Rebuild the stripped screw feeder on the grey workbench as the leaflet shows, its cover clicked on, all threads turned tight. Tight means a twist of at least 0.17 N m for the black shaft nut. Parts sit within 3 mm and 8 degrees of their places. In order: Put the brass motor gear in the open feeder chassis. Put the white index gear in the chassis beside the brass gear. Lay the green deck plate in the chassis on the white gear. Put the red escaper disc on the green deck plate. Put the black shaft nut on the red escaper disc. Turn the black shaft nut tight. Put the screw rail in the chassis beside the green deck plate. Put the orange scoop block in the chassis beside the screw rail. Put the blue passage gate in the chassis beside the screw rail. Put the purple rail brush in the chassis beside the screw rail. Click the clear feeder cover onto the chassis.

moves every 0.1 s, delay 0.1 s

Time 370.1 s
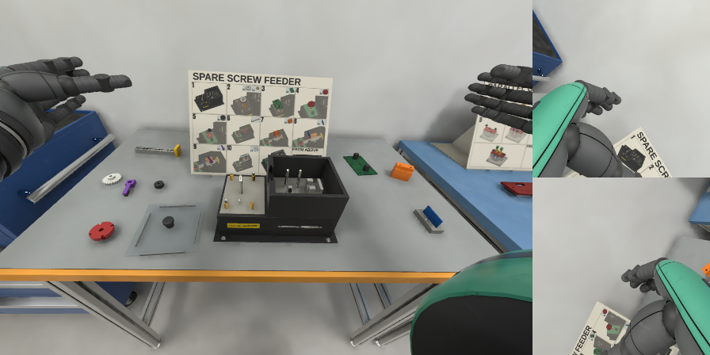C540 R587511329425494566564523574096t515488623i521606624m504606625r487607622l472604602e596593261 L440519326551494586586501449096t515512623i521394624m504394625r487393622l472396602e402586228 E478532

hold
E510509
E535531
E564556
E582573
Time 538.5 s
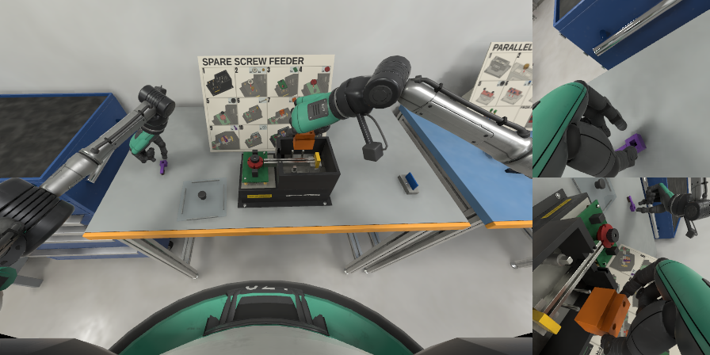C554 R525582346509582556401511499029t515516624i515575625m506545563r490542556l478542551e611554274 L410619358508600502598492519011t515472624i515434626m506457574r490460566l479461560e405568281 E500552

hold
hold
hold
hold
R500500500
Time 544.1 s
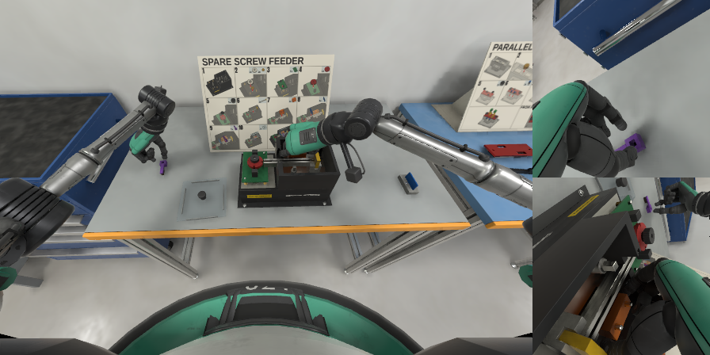C554 R524600347506584554400509498035t515511624i515580625m506543574r490540566l479539560e609560272 L410619358508600502598492519011t515472624i515434626m506457574r490460566l479461560e405568281 E500552

R499484499
R500476500i499506500e504489503
R506473500500500501500t499503500i498506500
R517475499498499503500
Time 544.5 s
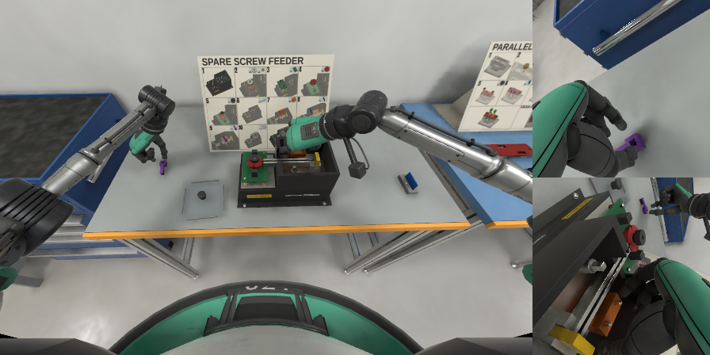C554 R524593347506584554400509497041t516508625i515585625m506543574r490540566l479539560e610556273 L410619358508600502598492519011t515472624i515434626m506457574r490460566l479461560e404568281 E500552

R532481497497498504500i500498500
R547486496496498505500i501495500
R555490495497499504500
R558493495498501501500
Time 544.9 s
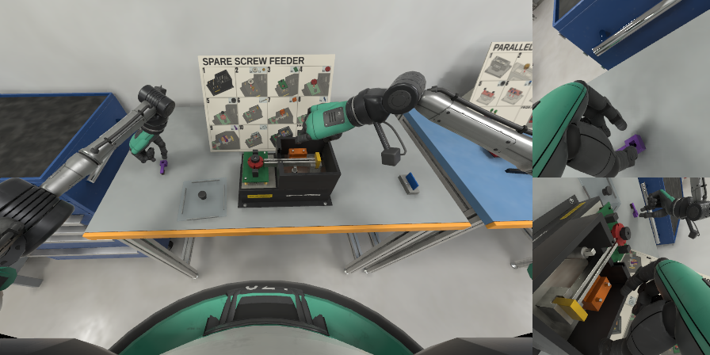C554 R536586345500586551400504495037t515511625i515584625m506543574r490540566l479539560e617551266 L410619358508600502598492519011t515472624i515434626m506457574r490460566l479461560e405568281 E500552

R558495494498502498500
R557497494499503496500
R556500494499504495500
R557502495499504494500
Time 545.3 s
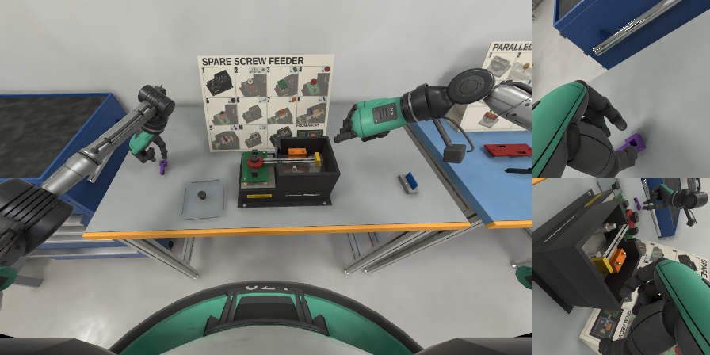C554 R559583343502587550400504497036t515511625i515582625m506543574r490540566l479539560e625542252 L410619358508600502598492519011t515472624i515434626m506457574r490460566l479461560e405568281 E500552

R556506494498503494500
R555511494497503495500
R553517494495502497500
R552522495494501499500
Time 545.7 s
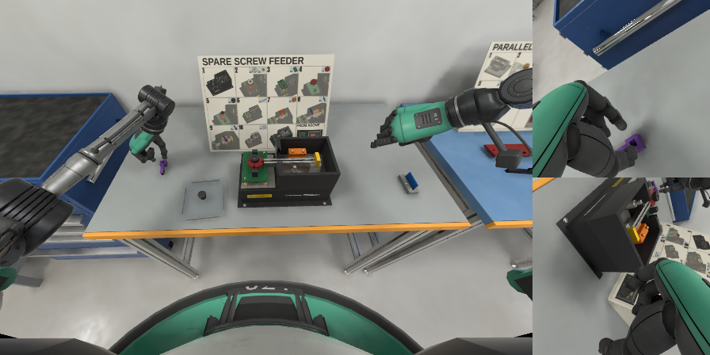C554 R583585340511587548401512502036t515511625i515582625m506543574r490540566l479539560e628534242 L410619358508600502598492519011t515472624i515434626m506457574r490460566l479461560e405568281 E500552

R550527496492500502500
R547533496490499505500
R542535497490498507500
R535535497492498507500
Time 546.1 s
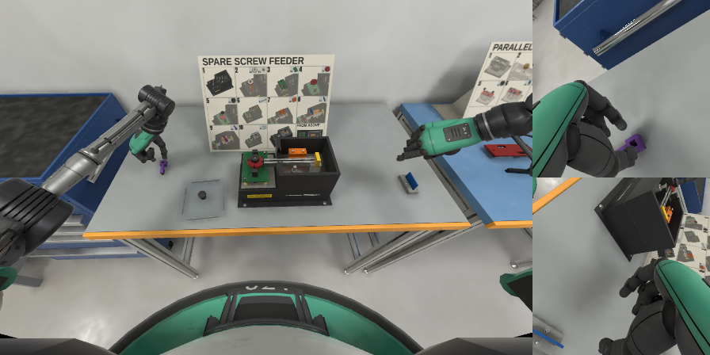C554 R606598338507593537400508500036t515511625i515582625m506543574r490540566l479539560e627537244 L410619358508600502598492519011t515472624i515434626m506457574r490460566l479461560e405568281 E500552

R525531498494499505500
R514523499496499503500
R505514499
hold
